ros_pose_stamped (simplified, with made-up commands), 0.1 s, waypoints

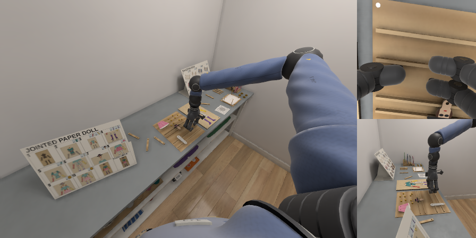R 717 -267 43, 1 -1 -100, -56 83 -1, 25, tips 0 -25 159, 15 23 160, -15 23 160. Base. Camera 137 -25 722, 70 -16 -69, -22 -97 0
pose: {position: {x: 0.7174, y: -0.2666, z: 0.0428}, orientation: {x: -0.294, y: 0.956, z: -0.007, w: 0.002}}
gripper: {position: 0.0251}
thumb: {thumb_x: 0.0000, thumb_y: -0.0246, thumb_z: 0.1588}
index: {index_x: 0.0152, index_y: 0.0231, index_z: 0.1598}
middle: {middle_x: -0.0152, middle_y: 0.0230, middle_z: 0.1603}
base: {forward: 0.0000, left: 0.0000, turn_left: 0.000}

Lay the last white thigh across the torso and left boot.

pose: {position: {x: 0.6760, y: -0.2227, z: 0.0398}, orientation: {x: -0.287, y: 0.958, z: -0.001, w: 0.000}}
gripper: {position: 0.0256}
thumb: {thumb_x: 0.0000, thumb_y: -0.0248, thumb_z: 0.1588}
index: {index_x: 0.0152, index_y: 0.0229, index_z: 0.1597}
middle: {middle_x: -0.0152, middle_y: 0.0231, middle_z: 0.1602}
base: {forward: -0.0001, left: -0.0001, turn_left: -0.001}
